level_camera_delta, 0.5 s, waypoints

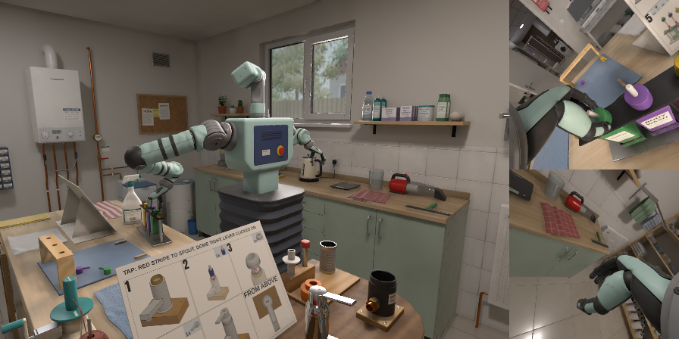R 380 281 1819, 0 100 0, 100 0 -1, 40, tips 12 13 104, 18 66 105, 3 66 105. L -460 425 1346, 0 100 -1, 65 0 76, 22, tips 19 -21 104, 17 -59 105, 2 -54 105. Base. Camera 571, 0 17 99, 100 1 0

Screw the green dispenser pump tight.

R500500498500500500501t500500500i500500500m500500500 L501500497501513500478t491470489i500526491m502509497 B500500500
